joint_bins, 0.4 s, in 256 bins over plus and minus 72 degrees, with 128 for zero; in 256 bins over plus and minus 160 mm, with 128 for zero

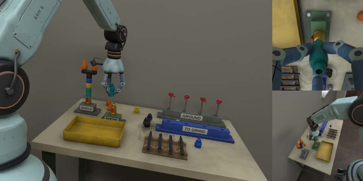R joints 20 25 99 3 50 9, 470 -172 160, 1 1 -100, 86 -51 1, 18, tips 0 -16 145, 16 9 145, -15 9 145. Torso joints 304. Base. Camera -429 -356 469, 95 8 -31, 11 -99 10

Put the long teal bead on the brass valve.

130 131 127 128 126 126 7 128 128 128 128 128 128 128 128 128 128 128 128 128
